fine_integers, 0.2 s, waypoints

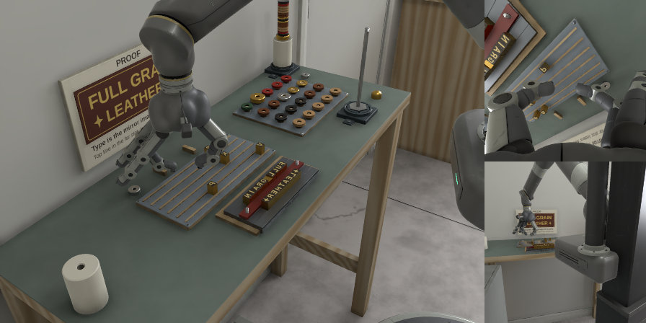R 663 99 71, 0 0 -100, 90 43 0, 35, tips 0 -30 158, 30 123 158, 0 28 160, -30 125 157. Base. Camera 333 833 631, 23 -79 -57, -97 -26 -3
66295,9879,7073,16690,26592,12,3520,0,-3043,15784,3034,12331,15831,0,2807,16040,-3034,12458,15705,0,0,0

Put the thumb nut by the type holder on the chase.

70849,10688,7050,13604,28253,195,3508,0,-3027,15786,3034,12497,15671,0,2818,16031,-3034,12421,15791,-11,1,1
